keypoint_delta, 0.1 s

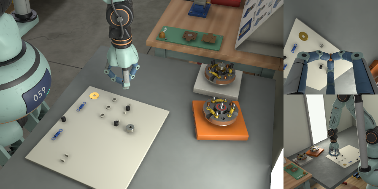R -59 642 766, 0 100 0, 96 0 -29, 6, tips 0 -11 132, 9 5 132, -10 5 132. Base. Camera 717, 0 67 74, 100 0 0

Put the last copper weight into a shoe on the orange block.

R544480479505500501492500499t500501499i497499498m504498498 B500500500
